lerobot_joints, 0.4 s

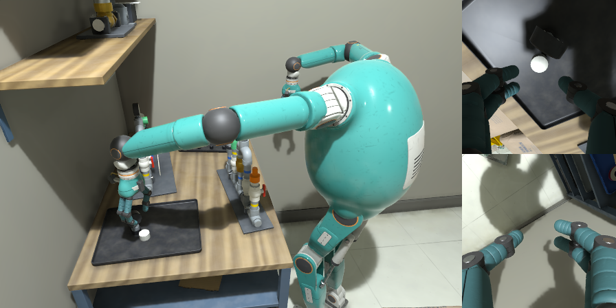R joints 76 73 -69 116 88 -82 42, 405 -250 144, 1 0 -100, 95 31 1, 37, tips 0 -28 145, 12 26 146, -12 26 147. L joints 57 92 -73 61 -69 70 -96, 381 669 104, 0 -1 -100, 26 -96 1, 48, tips 0 33 145, 12 -32 147, -12 -32 147. Torso joints 483. Base. Camera -357 1054 745, 58 -65 -49, -76 -65 -3
{"right_j1.pos": 75.7, "right_j2.pos": 73.3, "right_j3.pos": -69.3, "right_j4.pos": 116.4, "right_j5.pos": 88.4, "right_j6.pos": -82.0, "right_j7.pos": 42.1, "right_grip.pos": 30, "right_thumb_x.pos": 0.0, "right_thumb_y.pos": -28.1, "right_thumb_z.pos": 145.0, "right_index_x.pos": 11.5, "right_index_y.pos": 26.4, "right_index_z.pos": 146.4, "right_middle_x.pos": -11.5, "right_middle_y.pos": 26.4, "right_middle_z.pos": 146.5, "left_j1.pos": 56.9, "left_j2.pos": 92.2, "left_j3.pos": -73.4, "left_j4.pos": 60.9, "left_j5.pos": -69.0, "left_j6.pos": 70.3, "left_j7.pos": -95.7, "left_grip.pos": 38, "left_thumb_x.pos": 0.0, "left_thumb_y.pos": 32.8, "left_thumb_z.pos": 145.4, "left_index_x.pos": 11.5, "left_index_y.pos": -32.1, "left_index_z.pos": 146.8, "left_middle_x.pos": -11.5, "left_middle_y.pos": -32.0, "left_middle_z.pos": 146.9, "t1.pos": 483.0, "forward.pos": 0.0, "left.pos": 0.0, "turn_left.pos": 0.0}

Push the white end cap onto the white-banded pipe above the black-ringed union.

{"right_j1.pos": 75.7, "right_j2.pos": 73.2, "right_j3.pos": -69.3, "right_j4.pos": 116.4, "right_j5.pos": 88.4, "right_j6.pos": -82.0, "right_j7.pos": 42.1, "right_grip.pos": 30, "right_thumb_x.pos": 0.0, "right_thumb_y.pos": -28.2, "right_thumb_z.pos": 145.0, "right_index_x.pos": 11.5, "right_index_y.pos": 26.7, "right_index_z.pos": 146.5, "right_middle_x.pos": -11.5, "right_middle_y.pos": 27.2, "right_middle_z.pos": 146.6, "left_j1.pos": 55.6, "left_j2.pos": 91.7, "left_j3.pos": -73.6, "left_j4.pos": 61.4, "left_j5.pos": -68.9, "left_j6.pos": 68.6, "left_j7.pos": -95.3, "left_grip.pos": 38, "left_thumb_x.pos": 0.0, "left_thumb_y.pos": 33.2, "left_thumb_z.pos": 144.7, "left_index_x.pos": 11.5, "left_index_y.pos": -32.0, "left_index_z.pos": 146.8, "left_middle_x.pos": -11.5, "left_middle_y.pos": -32.5, "left_middle_z.pos": 147.1, "t1.pos": 483.0, "forward.pos": 0.0, "left.pos": 0.1, "turn_left.pos": 0.0}
